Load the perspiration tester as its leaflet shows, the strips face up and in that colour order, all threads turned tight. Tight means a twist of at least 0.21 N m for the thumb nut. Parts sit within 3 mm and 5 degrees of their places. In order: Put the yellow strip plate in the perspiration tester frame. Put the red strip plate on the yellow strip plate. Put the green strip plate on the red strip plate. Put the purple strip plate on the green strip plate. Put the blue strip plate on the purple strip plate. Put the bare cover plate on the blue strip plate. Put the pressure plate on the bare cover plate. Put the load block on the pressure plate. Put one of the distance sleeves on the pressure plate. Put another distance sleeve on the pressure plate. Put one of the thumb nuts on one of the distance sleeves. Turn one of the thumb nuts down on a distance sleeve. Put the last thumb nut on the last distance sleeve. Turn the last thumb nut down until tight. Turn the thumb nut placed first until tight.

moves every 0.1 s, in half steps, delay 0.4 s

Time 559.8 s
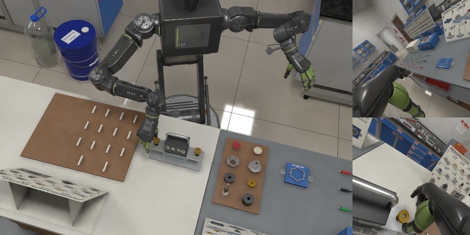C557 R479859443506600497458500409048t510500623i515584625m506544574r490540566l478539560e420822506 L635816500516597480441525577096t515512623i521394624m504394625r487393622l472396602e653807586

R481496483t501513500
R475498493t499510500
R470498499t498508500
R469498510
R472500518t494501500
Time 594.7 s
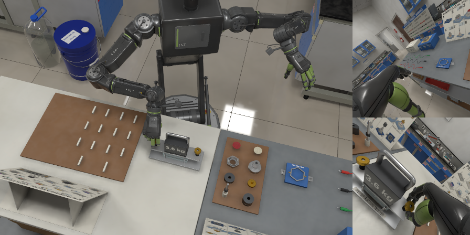C557 R483859449500600501488501401020t511529624i525564624m505565625r490540559l479540553e417822508 L635816499516597480441525577096t515512623i521394624m504394625r487393622l472396602e653807586

R504498502500526500500
R503498503500514500500t517538482m494475488r500501499l500501499
Rt519538481
R503498503
Rt521539481i495484494m493474487r500501500
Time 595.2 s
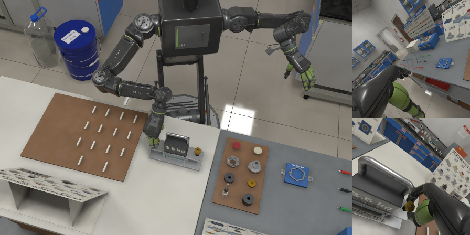C557 R483860449500600500459500409019t507530623i526562624m511566626r490541557l478541552e424823504 L635816499516597480441525577096t515512623i521394624m504394625r487393622l472396602e653807586

Rt512521494i497492498m496486495
R503498503501500498500t499500500i500499500m502499500r500499500
Rt497498500i501501500m507502500r500499500
R504498502t497496499i501503499m504504499
Rt501491500i500508500m501506499r500499502l500499502
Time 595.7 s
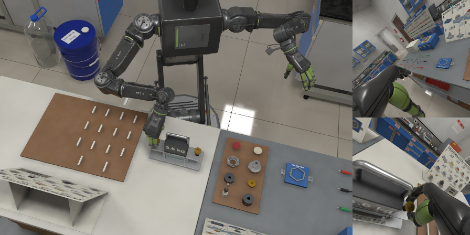C557 R483860449500600500453500412019t508530623i525562624m509566626r490542556l478542551e425823503 L635816499516597480441525577096t515512623i521394624m504394625r487393622l472396602e653807586

Rt505492500i499510500m498505499r500499506l501498503
Rt506496501i498504501m496503500l501498506
Rt505500501i498501501m496499500l500499503
R495498502500492500500t503501501m497498500r500500502
R495498502500478500500t502501500m498498500r500500502l500500502
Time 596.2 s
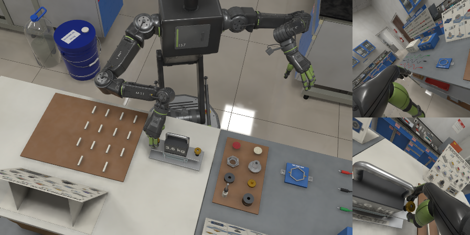C557 R484859449500600500453500412029t507525623i526567624m512572625r490542556l478542551e426823503 L635816499516597480441525577096t515512623i521394624m504394625r487393622l472396602e653807586

R495500502500470500500r500500502
R495500502500466500500t501500500r500500502
R495498502500466500500t501500500r500500502l500500502
R497498503500466500500
R497498503501466498500
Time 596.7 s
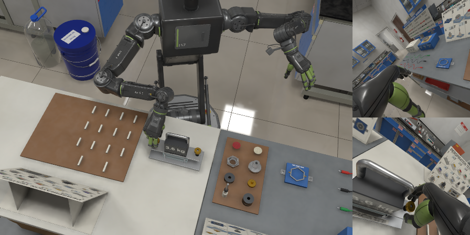C557 R484859449500600500460500409036t514521624i524572625m507573625r490541563l478540556e424823504 L635816499516597480441525577096t515512623i521394624m504394625r487393622l472396602e653807586

R496498500499468497500l501499501
R496498500498468499500e474490519
R497498503500466500500
R497496501500474500500
R497498501498488499500
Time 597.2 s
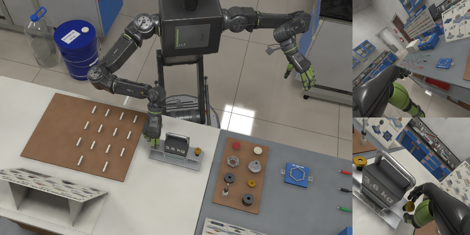C557 R483859449500600501490501401035t515521624i524572625m507572625r490541565l478540559e417822508 L635816499516597480441525577096t515512623i521394624m504394625r487393622l472396602e653807586

hold
hold
hold
Rt500505500i500495500m500495500
hold
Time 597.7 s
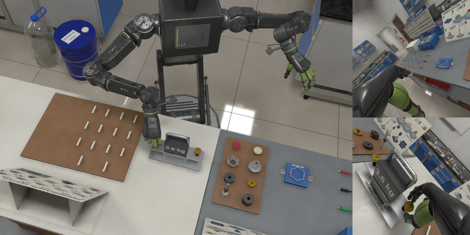C557 R482859449500600500514500401035t515521624i524572625m507572625r490541566l479539560e412820512 L635816499516597480441525577096t515512623i521394624m504394625r487393622l472396602e653807586

Ri500494500m500495500
Rt500504500i500494500m500495500
Rt500499500i500494500m500495500
Rt500501500i500498500m500499500
Rt501516496i498492497m499493497r500500499l500500499
Rt503532488i497485494m499487493r500500497l500500497
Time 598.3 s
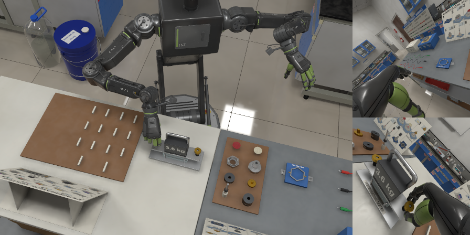C557 R483859449500600500514500401026t515526624i524567626m507567625r490541566l479539560e412820512 L635816499516597480441525577096t515512623i521394624m504394625r487393622l472396602e653807586

Rt505541481i497479492m499481491l501500497
Rt506539482r500500497
R497496501500508500500i497478492m499481491r500500497l501501497
R499498502500520500500i496479492
R499498502500530500500t506538482m499480491r500500497l500500498
R499498502500534500500r500500497l500500498
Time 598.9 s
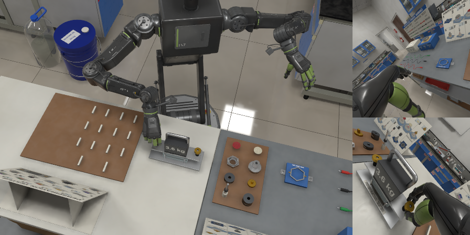C557 R483860449500600500514500401021t514529624i524564625m506565625r490541563l479539557e412820512 L635816499516597480441525577096t515512623i521394624m504394625r487393622l472396602e653807586

R499498502502536501500
R499498502502536501500t511538482m500479490r500501498l500501498
R501498503500534500500e527500479
R501498503500534500500t515538482r499501498l500501499
R503496503500534500500
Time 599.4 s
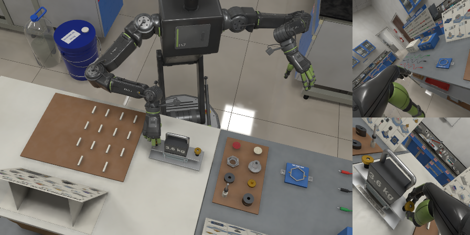C557 R483860449500600500495500400019t510529624i526562625m505565625r490540559l479539554e415821510 L635816499516597480441525577096t515512623i521394624m504394625r487393622l472396602e653807586

R504496502500534500500t517538482i494480492r499501499l500501499
R504498502500526500500
R501498503501514498500t517538481m498477489r500502499
hold
hold
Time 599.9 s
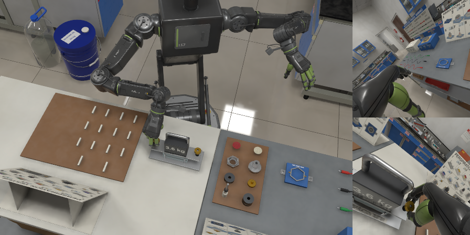C557 R483860449500600500464500407018t508530623i526562625m507566625r490541557l478541552e422822505 L635816499516597480441525577096t515512623i521394624m504394625r487393622l472396602e653807586

hold
hold
Rt513529488i497485494m501482492
Rt504511497i499495498m501494498
Rt500499500i500501500m500501500
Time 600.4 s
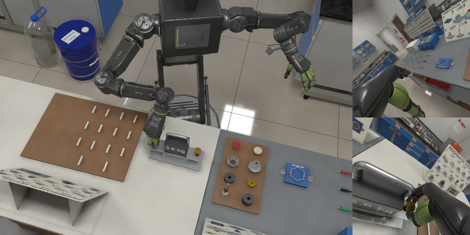C557 R484859449501600500454500411019t511530623i524562625m504566626r490543556l478542551e425823503 L635816499516597480441525577096t515512623i521394624m504394625r487393622l472396602e653807586

Rt499497500i500503500m499503500
Rt500495500i500505500m499504500
Rt503492500i499509500m500507499r500498504l500499504
Rt503494501m501506500l500499503
Rt503497501i499504500m502500500r500498507l501498506
R497498501500498500500r500500504l500500503
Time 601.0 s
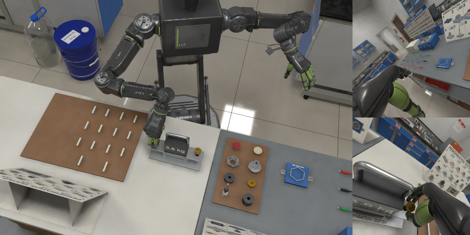C557 R484859449501600500453501412025t511527623i525565625m504570626r490543556l478542551e425823503 L635816499516597480441525577096t515512623i521394624m504394625r487393622l472396602e653807586

R497498503500486500500i500499500r500500504l500500503
R495498502500474500500t501501500l500500502
R495498502500466500500r500500502
R495498502500466500500r500500502
R497498503500466500500l501500501
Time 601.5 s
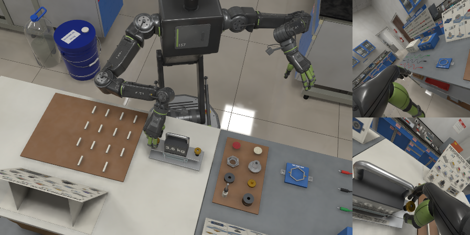C557 R484859449501600501455501411036t514521624i524573625m506573626r490541563l478540557e425823503 L635816499516597480441525577096t515512623i521394624m504394625r487393622l472396602e653807586

R497498503498466499500r500499501
R496498500498466499500
R496498500500466500500e475486517
R496498500500468500500l500499501
R495496502501470498500
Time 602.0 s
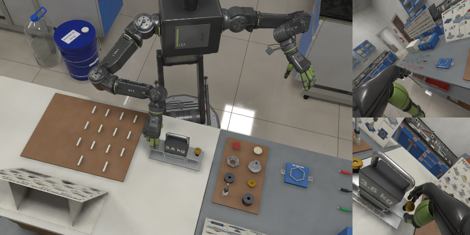C557 R483859450500600501483501401035t515522624i524572625m506572626r490541566l479540559e419822507 L635816499516597480441525577096t515512623i521394624m504394625r487393622l472396602e653807586

R497498503501480498500
hold
hold
hold
R499498502t500505500i500495500m500494500
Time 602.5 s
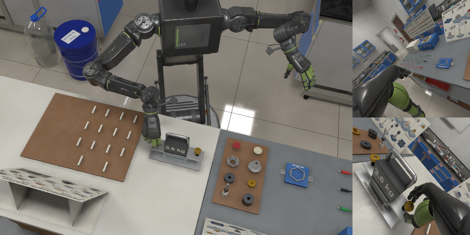C557 R482859449500600501513501401035t515522624i524572625m506572626r490540566l479539560e412819512 L635816499516597480441525577096t515512623i521394624m504394625r487393622l472396602e653807586

hold
Rt500505500i500495500m500494500
Rt500504500i500495500m500494500
Rt500504500i500499500m500497500
Rt501508498i499496499m500496498l500500499
Rt502523492i498488496m500489494r500500497l501501498
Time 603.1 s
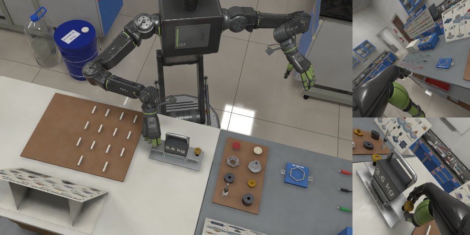C557 R482859449500600501514501401026t515526624i524568625m506567626r490540566l479539560e412819512 L635816499516597480441525577096t515512623i521394624m504394625r487393622l472396602e653807586

Rt504536484i497481493m499482491l501500497
R499498502498508499500t505538481i497479492m499480490r500500497l501501497
R499498502498520499500t505539481i497479492m499479490r500500497
R502496501500530500500t506538482r500500497l501500498
R502496501500534500500r500500497l500500498
R501498503500534500500r500500497l500500498
R501498503500534500500t511539481i496481493l500500498
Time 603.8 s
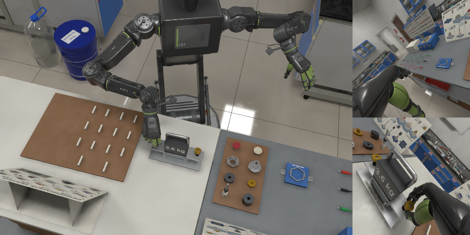C557 R482860449500600501512501401020t514530624i524566625m506565625r490540563l479539557e412820512 L635816499516597480441525577096t515512623i521394624m504394625r487393622l472396602e653807586

R503498503500534500500r500501497l500501498
R503498503500536500500
R503498503502536501500t516538481i495482493m497477489l500501498
R505496502502534501500e532500477
R505496502500526500500t518537482i495481493r500501499l500501499
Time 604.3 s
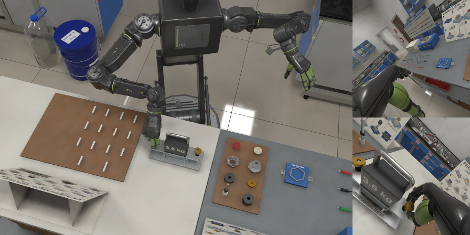C557 R483860449501600500483500402019t509530623i525564625m508566625r490540559l479540554e417822508 L635816499516597480441525577096t515512623i521394624m504394625r487393622l472396602e653807586

hold
R505496502t521538481m495477488r499502499
hold
Rt522538480i495480492
Rt513520494i497490497m501489496
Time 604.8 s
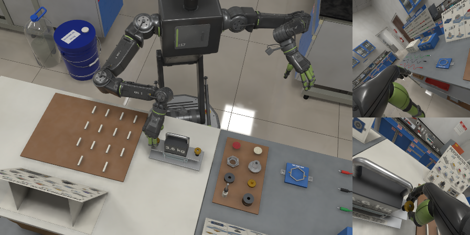C557 R482860449500600500454500411018t506531623i525563625m510565625r490541557l478541551e424823503 L635816499516597480441525577096t515512623i521394624m504394625r487393622l472396602e653807586

Rt499500500i500499500m503502501r501499500
Rt498497500i500501500m503505502
Rt499496500i500503500m502506501
Rt503491500i500508499m502509499r500499502l500499501
Rt508491501i498507500m501508499r499499504l501497503
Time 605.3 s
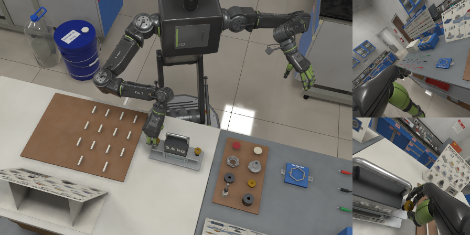C557 R482860450500600500453500411016t508532623i526565625m504561624r490543556l478542551e425823503 L635816500516597480441526577096t515512623i521394624m504394625r487393622l472396602e653807586

Rt507494501i498504500m500507499l501498505
Rt505499501i498500500m499500500r500499506l500499503
R497498503500494500500m499497500l500500502
R497498503500480500500t502501500r500500504l500500502
R495500502500470500500r500500502
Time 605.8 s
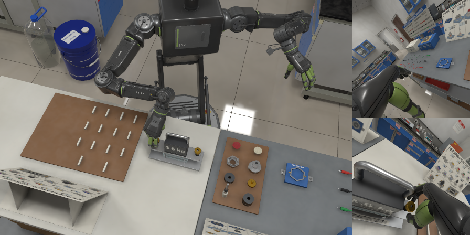C557 R484859449500600500453500411035t509522623i526572625m508573625r490541558l478540552e425823503 L635816499516597480441525577096t515512623i521394624m504394625r487393622l472396602e653807586

R495500502500466500500r500500502l500500502
R495498502501466498500
R496498500501466498500l501500502
R496498500498466499500
R497498503498466499500
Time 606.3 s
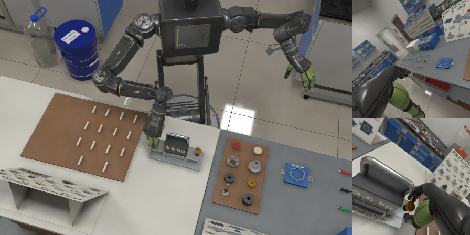C557 R483859449500600500465500406035t514521624i524572625m507572625r490540564l478539557e422822505 L635816499516597480441525577096t515512623i521394624m504394625r487393622l472396602e653807586

R497498503500466500500
R496498500500466500500
R496498500498476499500
R497498501499488497500
R499498502501496498500
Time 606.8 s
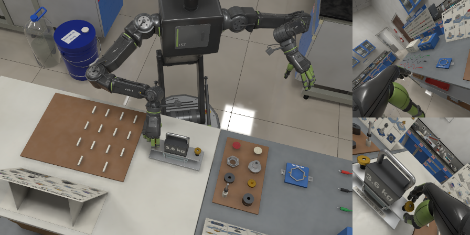C557 R483859450500600500499500400035t515521624i524572625m507572625r490540566l479539559e414821511 L635816499516597480441525577096t515512623i521394624m504394625r487393622l472396602e653807586

hold
hold
Rt500504500i499496500m500496500
hold
Ri500496500m500496500
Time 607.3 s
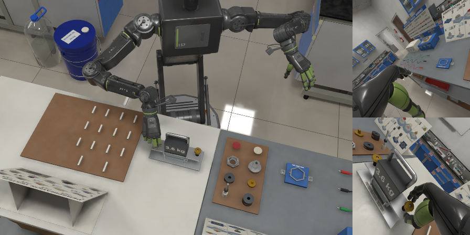C557 R482859449501600501515500401035t515521624i524572625m507572625r490540566l479539559e412820512 L635816499516597480441525577096t515512623i521394624m504394625r487393622l472396602e653807586

Rt500503500i500496500m500496500
Rt500503500m500496500
Ri500501500m500496500
Rt500498500m500496500
Rt501513497i499493498m499494498r500500499l500500499
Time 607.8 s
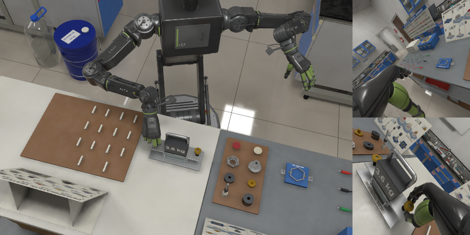C557 R482859449501600501514500401027t515525624i524568625m507568625r490540566l479539559e412820512 L635816499516597480441525577096t515512623i521394624m504394625r487393622l472396602e653807586

Rt503526491i498486496m499489495r500500497l500500497
Rt502519495i499490498m499492496
R499498502500508500500t502521494i499489498m500490496r500500497l501500497
R499498502500522500500t503524491i498487496m500488495r500500497l501501498e512498488
R501498503500530500500t503526490i498486495l501501498
R501498503500534500500t505528489m499486494r500500497l500500498
R501498503500534500500t507532487i497484495m499484493l500500498
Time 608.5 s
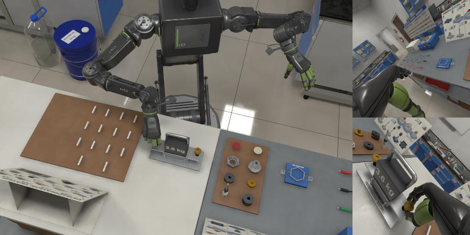C557 R482860449501600501514501401021t515528624i524566625m506564625r490540563l479539557e412820512 L635816499516597480441525577096t515512623i521394624m504394625r487393622l472396602e653807586

R501498503500534500500t509535484i497483494m499482491r500501497l500500498
R501498503500534500500t511537483i497482494m499481491l500501498
R503498503500534500500t513536483
R504498502502534501500i496482493r499501499
R505498502502534501500
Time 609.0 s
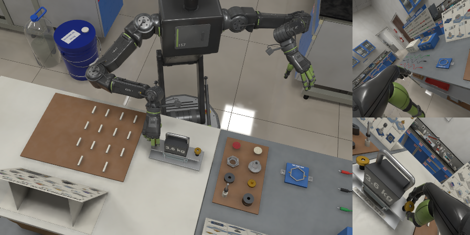C557 R483860449501600500489500401020t510529623i524564625m506565625r491540559l479540553e416821509 L635816499516597480441525577096t515512623i521394624m504394625r487393622l472396602e653807586

R505496502500528500500t517535484m499480491r499501499l500501499
hold
Rt520535484i496482493r500501499
hold
Rt521535483m497480490r500502499
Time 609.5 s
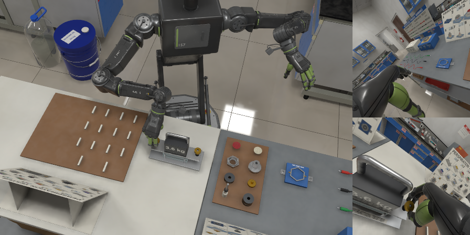C557 R483860449500600500459501409017t506531622i525564625m507565625r490541557l479541552e423823504 L635816499516597480441525577096t515512623i521394624m504394625r487393622l472396602e653807586

R506498501t512519494i497490497m498489496r500501500
Rt499500500i499500500m500499500r500499500
R504496500t500498500i500502500m501502500
R504494500t501496500i500504500m501504500
R502488501t504489500i500511500m500510499r500499502l500499501
R501480503t508487501i499511500m499511499r500499504l500499503e500488496
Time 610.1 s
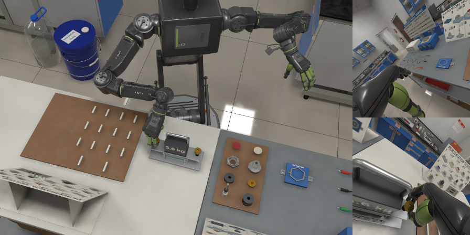C557 R483860449500600500453500412018t506531622i526564625m508565625r490543556l478542551e425824503 L635816499516597480441526577096t515512623i521394624m504394625r487393622l472396602e653807586

R498476504t508491502i499507501m498507500l501497504e501482494
R497470501501496503500t506497501i499502500m498501500r500499506l501499505
R497454501501490503500t503501501i499500500m499498501
R497432501501484503500r500500504l500499503
R499416502502482505500r500500502l500499502
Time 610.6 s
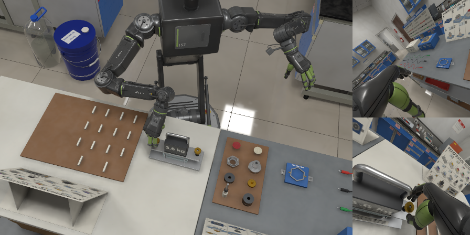C557 R484857449501600500453501412039t508520623i525574625m508575625r490541558l478541552e425822503 L635816499516597480441525577096t515512623i521394624m504394625r487393622l472396602e653807586

R502408501502480505500r500500502l500500502e499434488
R514416498504476506500e499414488
R533430491503470508500l500500501e516428483
R555454485503468508500e538458475
R571478479500466509500e554482472
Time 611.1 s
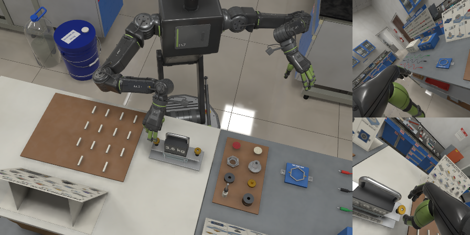C557 R483843449497600501462500407043t514518624i524576625m507576626r490540564l479538558e425815501 L635816499516597480441525577096t515512623i521394624m504394625r487393622l472396602e653807586

R581496475500466509500e563492472
R586508475500466509500
R588510476499466508500
R587508478497466507500
R582514478496466509500
